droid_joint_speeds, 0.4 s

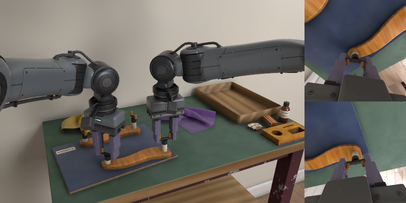R joints -13 10 -27 97 -14 -80 51, 291 -109 72, 0 0 -100, -14 -99 0, 39. L joints 3 12 -40 85 -48 -75 35, 307 58 60, 0 0 -100, -78 -62 0, 39. Torso joints 741. Base. Camera -294 221 480, 82 -41 -41, -44 -90 0

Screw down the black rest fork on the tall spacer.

[-0.07, -0.13, -0.06, -0.01, 0.96, -0.01, 0.94, 0.69, 0.19, 0.08, -0.20, -0.07, -0.34, 0.14, -0.47, 0.69, 0.000, 0.000, 0.000, 0.000]
